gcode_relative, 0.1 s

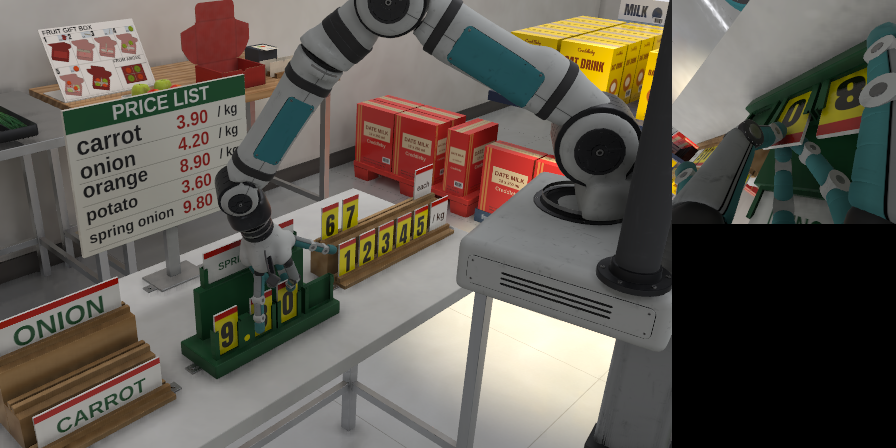R 557 103 117, -6 -43 -90, 99 -15 0, 4, tips 0 -9 147, 105 -34 136, 7 8 148, -7 8 148, -105 -34 136. Base. Camera -180 1033 809, 50 -75 -43, -82 -57 2

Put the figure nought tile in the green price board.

G91 G1 X0.0 Y0.0 Z0.0 A0.0 B0.0 C0.0 S0.0
